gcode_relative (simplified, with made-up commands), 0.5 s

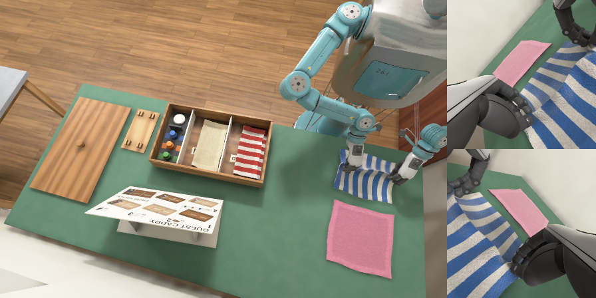R 463 -45 50, 3 1 -100, 98 21 3, 0, tips 18 43 122, 23 58 125, 4 58 124. L 456 138 49, 3 0 -100, -99 13 -3, 0, tips 18 -41 123, 24 -57 125, 4 -55 123. Base. Camera 923 -399 1063, -34 -15 -93, -31 95 -4

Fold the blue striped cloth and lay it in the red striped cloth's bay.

T1 G91 G1 X0.5 Y0.0 Z40.8
T1 M100 (index) -0.3 -1.1 -0.4
T1 M100 (middle) 0.5 -1.0 0.7
T2 G91 G1 X0.3 Y0.2 Z40.8
T2 M100 (middle) 0.0 2.1 -0.8
